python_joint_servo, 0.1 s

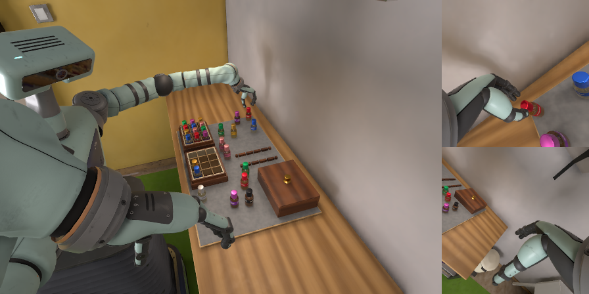R joints -36 101 101 109 151 -127 73, 336 -408 419, 0 0 -100, 100 0 0, 81, tips 13 -10 103, 18 89 104, 3 90 105. L joints 78 56 -53 49 85 -67 39, 726 397 102, 0 0 -100, -99 -16 0, 28, tips 13 -19 105, 17 -60 105, 4 -60 106. Torso joints 183. Base. Camera 360 -557 685, 16 75 -64, 96 -27 -7
right.servo_j([-0.635, 1.763, 1.765, 1.894, 2.628, -2.211, 1.279])
right.gripper.move(0.081)
right.move_thumb(0.013, -0.010, 0.103)
right.move_index(0.018, 0.089, 0.104)
right.move_middle(0.003, 0.090, 0.105)
left.servo_j([1.370, 0.970, -0.924, 0.855, 1.480, -1.168, 0.680])
left.gripper.move(0.028)
left.move_thumb(0.013, -0.019, 0.105)
left.move_index(0.017, -0.060, 0.105)
left.move_middle(0.004, -0.060, 0.106)
torso.move(0.183)
base.move(0.000, 0.000, 0.000)

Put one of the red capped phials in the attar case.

left.servo_j([1.345, 0.947, -0.928, 0.832, 1.452, -1.126, 0.675])
left.gripper.move(0.016)
left.move_thumb(0.013, -0.026, 0.105)
left.move_index(0.017, -0.055, 0.105)
left.move_middle(0.004, -0.054, 0.106)
